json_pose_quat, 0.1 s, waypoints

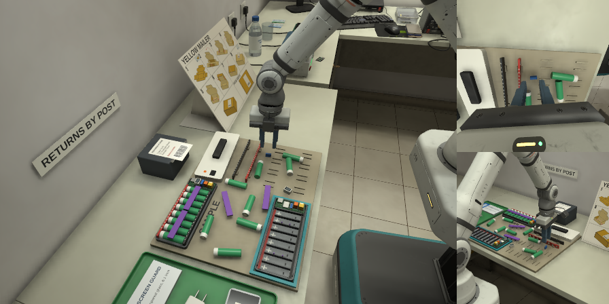R 583 -36 817, 0 0 -100, -100 -3 0, 26. Base. Camera 515 664 1408, 20 -72 -66, -97 -23 -5
{"arm": {"position": [0.583, -0.036, 0.817], "rotation": [0.001, -0.719, 0.695, 0.001], "gripper": 0.026}, "base": [0.000, 0.000, 0.000]}

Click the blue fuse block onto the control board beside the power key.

{"arm": {"position": [0.583, -0.036, 0.786]}}
